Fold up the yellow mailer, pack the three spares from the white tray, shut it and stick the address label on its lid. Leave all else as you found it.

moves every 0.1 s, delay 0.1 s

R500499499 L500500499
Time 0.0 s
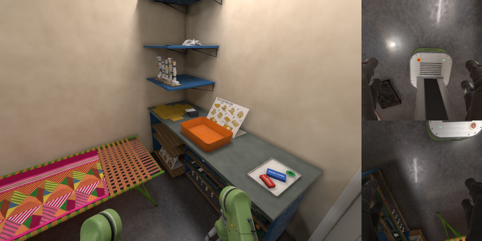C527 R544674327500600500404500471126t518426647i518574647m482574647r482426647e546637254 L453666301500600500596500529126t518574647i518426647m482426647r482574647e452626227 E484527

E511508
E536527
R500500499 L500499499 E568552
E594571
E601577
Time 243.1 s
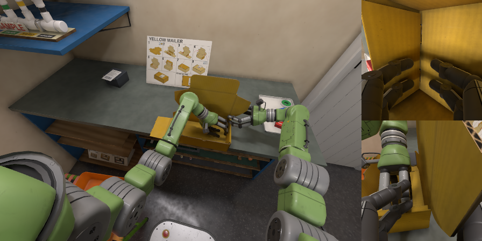C550 R563637373411534529531500595033t518476646i518524646m482524646r482476646e583604287 L554657363568572487430569515024t519520646i518480647m482480647r482520647e479625302 E514550

R496507499 Lt499501501
R496507499
R497507499 Lr500511502
Ri500500501 Lt500502501
Rm500497500
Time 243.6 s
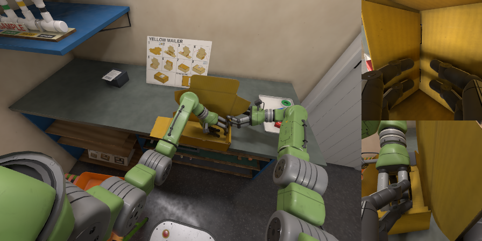C550 R562638374411534529531500595032t518476646i518524646m482523646r482476647e583604288 L554657363568572488429569515023t518519647i518480646m482481647r482520647e479625302 E514550

Li500497501m500499500
Lr500511502
R500506498501500503500i500500499m500497500
R501506497502501506500 Lt501503501r500510502
R501506497503501507500
R501506497503501506500 Lm500499500
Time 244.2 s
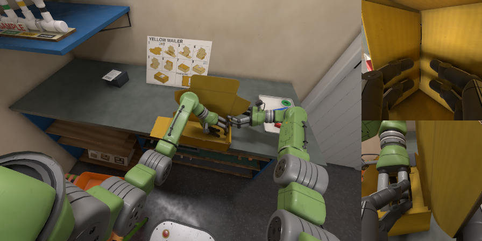C550 R563638373409529531532501595032t518476646i518524646m482524647r482476647e584605287 L554657363568572488429569515023t518519647i518480646m482480647r482520647e479625302 E514550

R501507498502500504500 Li500498501
R500508498502500503500e502507501 Le500500500
R499509498m500498499e500509500 Lm500499500
R499510498e499509499 Lt500504500e500501500
Re499507500 Li500497501e500500500
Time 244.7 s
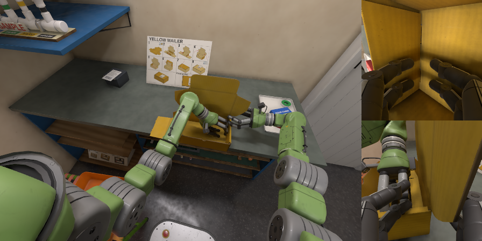C550 R563637374408522532533500594033t518476646i518524646m482523647r482476647e585607288 L554657363568572488429569515023t519519647i518481647m482481646r482520647e479625302 E514550

hold
Lt500504501m500498500
Lr500510502
hold
R499509497 Lm500497501
R499510497501499501500 Lt500504502i500497500
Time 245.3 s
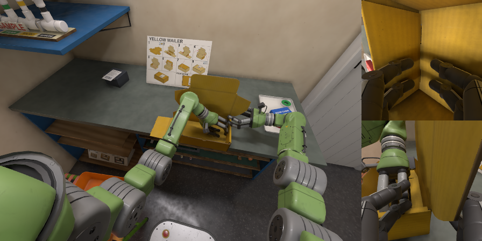C550 R563638374408522532533501594033t518476646i518524646m482523646r482476647e585607288 L554657363568572488429569515024t519520646i518480647m482481646r482520647e480624302 E514550

R499511497m500499500 Lm500496501
R499512498
Li500498500
hold
Rr500501500
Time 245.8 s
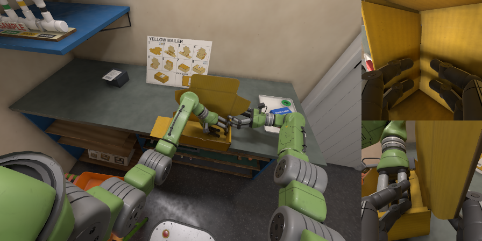C550 R563638374407520532533501594033t518476646i518524646m482523647r482475646e586607289 L554657364568572488429569515024t518520647i518479647m482480647r482520647e480624303 E514550

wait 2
R499508497500500497500t500501500i500498500m500497500r500503500
R499504497500500495500t500505499i500492498m500491498r500509498 Li500499500
R499500497500499494500t500510497i500485495m500484495r500515495
R500496498499499494500t500500501i500501501m500501500r500500501
R502493499499501494500r500498501 Lt500505501
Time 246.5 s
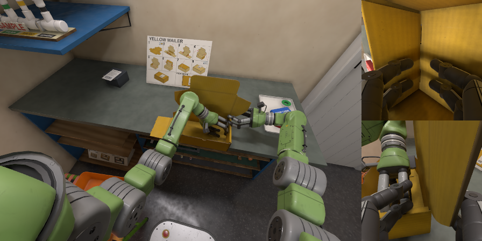C550 R563637373409527531533501594018t518483645i518516644m482519646r482480645e584607287 L554656363568572487429569515024t519520647i518480647m482479647r482520647e480624302 E514550

R503491501500502495500i500508503r500496502 L500505498
R507490507500501496500t500498500i500503500r500498500 L499502500499501499500m500499500r500509501
R513490512500500497500i500501500 L498499503498501497500
R524491507 L493494503m500499500
R533492498 L486490502499500498500i500501500m500501500
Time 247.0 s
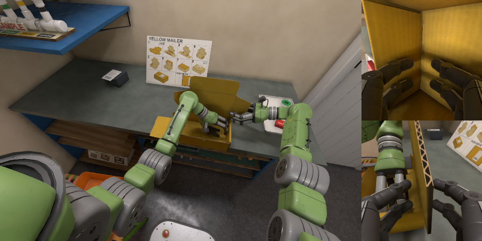C550 R569633376411534532534500594030t518477646i518523647m482523647r482477646e587601289 L552655363569570486431571514029t519524647i518479647m482478647r482525647e478624302 E514550

R535492492500501500500 L480487499t500498500i500501500r500502501
R532492490500502499500e519491500 L476487498t500496499r500495499e495499500
R527494486501502495500e511500493 L474488498m500501500r500493499
R520495482502500490500e504501494 L474490500r500494499e490502502
R506497480506494484500e496504490 L483494500r500496499
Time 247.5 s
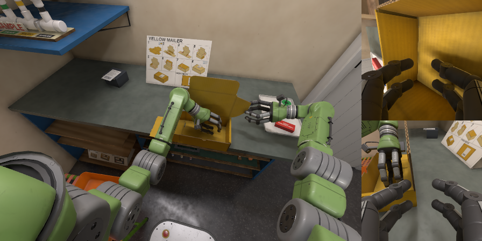C550 R585631371414537534536497593031t518477646i518523647m482523647r482477646e594599286 L542651363570570486432572514025t519521647i518480647m482480647r482523647e472625301 E514550

R493498481509487480500e490505494 L493499500
R488497482511482479500 L498499500
R487498482511481479500
R486498482511481478500
R486498482511481478500
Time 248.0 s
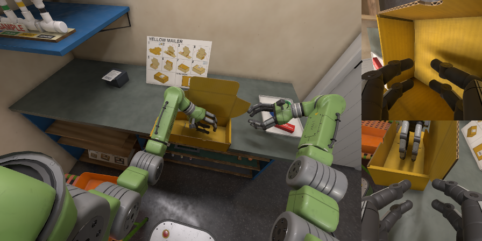C550 R582631361425562523506472596031t518477646i518523647m482523647r482477646e586601282 L539650363570570485432572514025t519520647i518480647m482480647r482520646e472625301 E514550

R486498484510481479500
R485499486510480479500e480496495 Le500500501
R483500489512479479500e478496494
R482501492513478478500e477500491 Le500499501
R481502496512478479500e477500495 Le500501501
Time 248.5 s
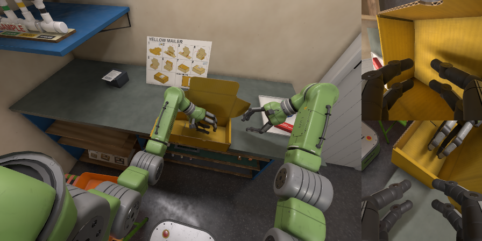C550 R576632354447583516460459581031t518477646i518523647m482523647r482477646e575603277 L539651363570570485432572514025t519520647i518480647m482480647r482520646e472626301 E514550

R481503500509478480500e478498501
R481504503505477480500e479493505 Le500500501
R480504505502478480500e479490507 Le500501501
R479504505500478481500e479490510 Le500502501
R480504505498478481500e479491511 Le500502502
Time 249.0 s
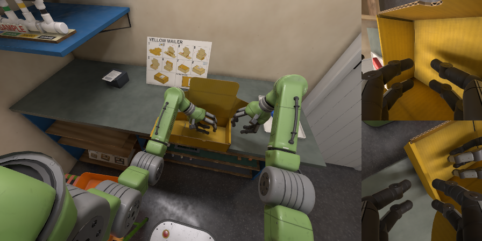C550 R567634355475596511418473551031t518477646i518523647m482523647r482477646e564599278 L539651363570570485432572514025t519520647i518480647m482480647r482520646e472627301 E514550

R480504505498477481500e478494512
R481504504498479483500e479496510
R488502502499487489500e487498506
R496500499500495496500e495499503
Re500500502
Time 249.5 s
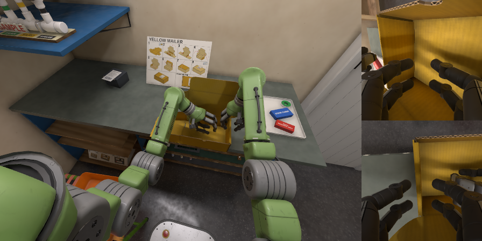C550 R559636357500600503402500520031t518477646i518523647m482523647r482477646e556597281 L539650363570570485432572514025t519520647i518480647m482480647r482520646e473627301 E514550

hold
R500500499
hold
R500500499
R500500500
